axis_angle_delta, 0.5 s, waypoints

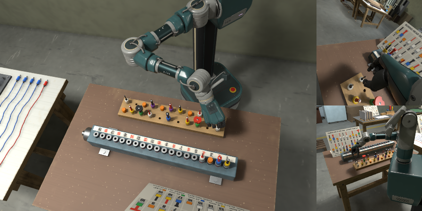R 492 -348 903, 3 17 -99, 98 -18 0, 15, tips 15 25 125, 16 68 126, 6 43 74, -9 40 66, -21 39 59. Base. Camera 808 -673 1874, -47 13 -87, 49 86 -13

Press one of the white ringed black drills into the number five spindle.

position: 0.0 0.0 -6.7; rotation: -0.24 0.97 -0.05 0.5; gripper: 1.5; thumb: 0.0 -0.1 0.0; index: 0.0 0.0 0.0; middle: 0.0 0.0 0.0; little: 0.0 0.0 0.0
base: 0.0 0.0 0.0
